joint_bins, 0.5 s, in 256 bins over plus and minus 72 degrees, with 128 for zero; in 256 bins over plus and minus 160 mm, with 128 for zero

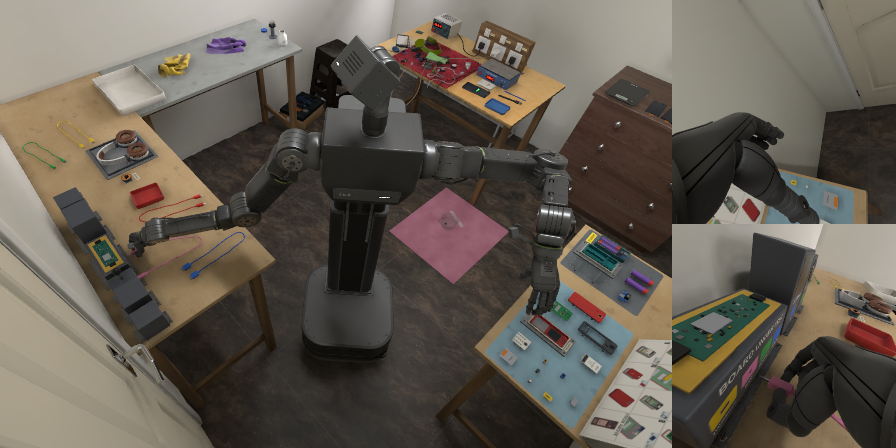R joints 0 29 71 59 -19 -51 81, 154 -790 25, 30 -30 -91, -70 -71 0, 2, tips 16 28 90, 16 47 92, 6 38 52, -8 36 47, -18 35 43. L joints -55 74 70 128 76 -72 25, 393 410 344, 0 0 -100, -100 0 0, 81, tips 13 10 103, 18 -89 104, 3 -90 105, -11 -90 102, -24 -88 86. Torso joints 820. Base. Camera 898 -75 1213, -62 -1 -79, -6 100 4

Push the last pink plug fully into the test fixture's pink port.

131 133 126 120 127 128 129 0 128 128 128 128 128 128 128 128 128 128 128 128 128 128 128 128 128 128 128 128 128 128 255 128 128 128 128 128 128 128 128 128 128 128 128 128 128 128 128 128 128 128
